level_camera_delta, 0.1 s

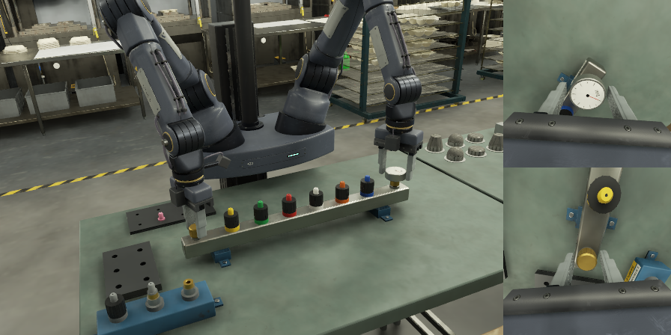R -163 526 841, 0 100 0, 60 0 -80, 40. L 351 507 1033, 0 100 0, 75 0 -66, 64. Base. Camera 1437, -3 41 91, 100 7 0

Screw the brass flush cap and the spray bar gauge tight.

R500500500500500500478 L500500500500499500478 B500500500
